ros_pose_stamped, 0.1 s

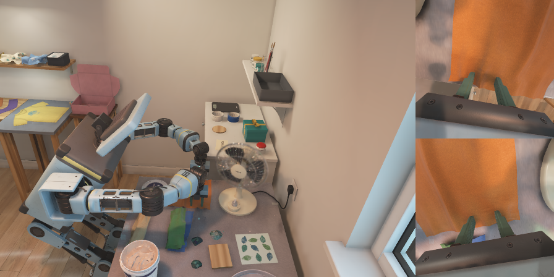R 598 21 16, 0 8 -100, 100 0 0, 44. L 599 221 15, 0 -8 -100, -100 1 0, 44. Base. Camera 631 -1145 1129, 0 86 -52, 100 3 6
right_pose: {position: {x: 0.5983, y: 0.0207, z: 0.0160}, orientation: {x: -0.706, y: -0.708, z: -0.028, w: 0.026}}
right_gripper: {position: 0.0440}
left_pose: {position: {x: 0.5993, y: 0.2213, z: 0.0151}, orientation: {x: 0.703, y: -0.710, z: 0.026, w: 0.029}}
left_gripper: {position: 0.0444}
base: {forward: 0.0000, left: 0.0000, turn_left: 0.000}

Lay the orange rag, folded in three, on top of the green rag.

right_pose: {position: {x: 0.5983, y: 0.0207, z: 0.0126}, orientation: {x: -0.706, y: -0.707, z: -0.026, w: 0.028}}
left_pose: {position: {x: 0.5992, y: 0.2224, z: 0.0119}, orientation: {x: 0.703, y: -0.710, z: 0.027, w: 0.028}}
base: {forward: -0.0001, left: 0.0000, turn_left: 0.000}
